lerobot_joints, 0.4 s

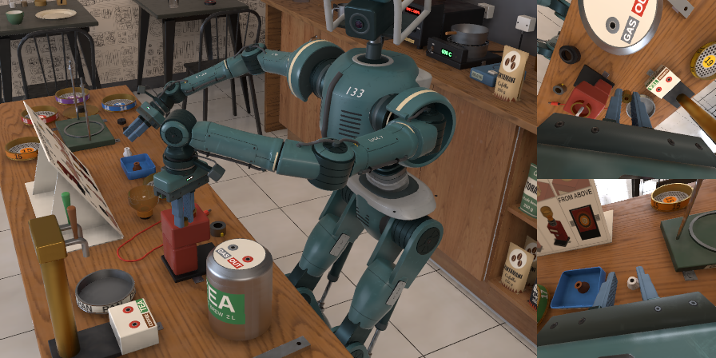R joints 9 82 -32 62 -26 28 -75, 484 -661 72, 82 6 -57, 6 -100 -1, 35. L joints 93 17 -79 55 -94 101 150, 596 136 234, 0 -1 -100, 93 38 0, 17. Torso joints 387. Base. Camera 961 1169 934, -42 -77 -49, -88 47 1
{"right_j1.pos": 9.3, "right_j2.pos": 81.8, "right_j3.pos": -32.4, "right_j4.pos": 61.7, "right_j5.pos": -25.9, "right_j6.pos": 28.2, "right_j7.pos": -74.8, "right_grip.pos": 32, "left_j1.pos": 93.4, "left_j2.pos": 17.3, "left_j3.pos": -79.2, "left_j4.pos": 55.4, "left_j5.pos": -93.9, "left_j6.pos": 101.1, "left_j7.pos": 150.1, "left_grip.pos": 15, "t1.pos": 387.2, "forward.pos": 0.0, "left.pos": 0.0, "turn_left.pos": 0.0}

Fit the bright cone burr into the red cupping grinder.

{"right_j1.pos": 13.5, "right_j2.pos": 76.0, "right_j3.pos": -33.2, "right_j4.pos": 55.3, "right_j5.pos": -30.1, "right_j6.pos": 30.8, "right_j7.pos": -76.4, "right_grip.pos": 32, "left_j1.pos": 93.4, "left_j2.pos": 17.3, "left_j3.pos": -79.2, "left_j4.pos": 55.4, "left_j5.pos": -93.9, "left_j6.pos": 101.1, "left_j7.pos": 150.1, "left_grip.pos": 0, "t1.pos": 387.2, "forward.pos": -0.1, "left.pos": -0.2, "turn_left.pos": 0.0}
